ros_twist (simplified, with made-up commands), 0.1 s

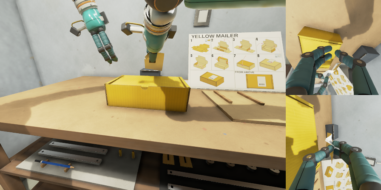R 598 55 168, 91 16 -38, 38 2 93, 0, tips 0 -7 144, 12 5 146, -12 4 146. L 594 202 149, 22 -32 -92, 96 25 14, 6, tips 0 12 145, 12 -11 146, -12 -11 147. Base. Head 10 20. Camera 188 16 158, 93 16 -34, 17 -99 0

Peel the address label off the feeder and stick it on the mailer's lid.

right_twist: {linear: {x: -0.183, y: -0.037, z: -0.006}, angular: {x: 0.00, y: 0.19, z: 0.01}}
right_gripper: {position: 0.000}
right_thumb: {thumb_x: 0.000, thumb_y: 0.000, thumb_z: 0.000}
right_index: {index_x: 0.000, index_y: 0.000, index_z: 0.000}
right_middle: {middle_x: 0.000, middle_y: 0.000, middle_z: 0.000}
left_twist: {linear: {x: 0.069, y: -0.150, z: -0.006}, angular: {x: -0.06, y: -0.11, z: 0.02}}
left_gripper: {position: 0.006}
left_thumb: {thumb_x: 0.000, thumb_y: 0.000, thumb_z: 0.000}
left_index: {index_x: 0.000, index_y: 0.000, index_z: 0.000}
left_middle: {middle_x: 0.000, middle_y: 0.000, middle_z: 0.000}
cmd_vel: {linear: {x: 0.000, y: 0.000}, angular: {z: 0.00}}
head: {pan: 0.00, tilt: 0.00}
